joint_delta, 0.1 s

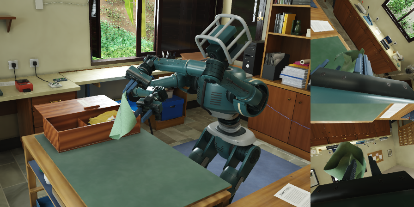R joints 78 24 -77 109 17 -60 68, 571 44 276, 85 45 -26, -47 89 0, 36. L joints 121 -1 -104 74 59 -92 -57, 610 7 392, 82 37 -43, 55 -72 43, 2. Torso joints 348. Base. Camera 1230 1089 764, -55 -77 -32, -82 57 3

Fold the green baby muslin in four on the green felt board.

R506484488463497522504497 L500500500501499500500499 B500500500
